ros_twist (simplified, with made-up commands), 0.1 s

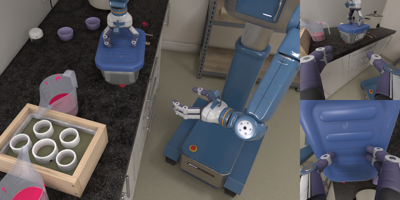R 441 -429 141, -6 -3 -100, 48 -88 0, 77, tips 0 -47 146, 12 47 146, -12 48 147. L 569 -74 141, -25 -94 -24, -97 26 0, 84, tips 0 51 146, 12 -50 147, -12 -50 147. Camera 1191 136 836, -59 -33 -74, -52 86 3

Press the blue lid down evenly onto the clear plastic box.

right_twist: {linear: {x: 0.000, y: 0.000, z: -0.044}, angular: {x: 0.00, y: 0.00, z: 0.00}}
right_gripper: {position: 0.079}
right_thumb: {thumb_x: 0.000, thumb_y: 0.000, thumb_z: 0.000}
right_index: {index_x: 0.000, index_y: 0.000, index_z: 0.000}
right_middle: {middle_x: 0.000, middle_y: 0.000, middle_z: 0.000}
left_twist: {linear: {x: 0.000, y: 0.000, z: 0.000}, angular: {x: 0.00, y: 0.00, z: 0.00}}
left_gripper: {position: 0.084}
left_thumb: {thumb_x: 0.000, thumb_y: 0.000, thumb_z: 0.000}
left_index: {index_x: 0.000, index_y: 0.000, index_z: 0.000}
left_middle: {middle_x: 0.000, middle_y: 0.000, middle_z: 0.000}
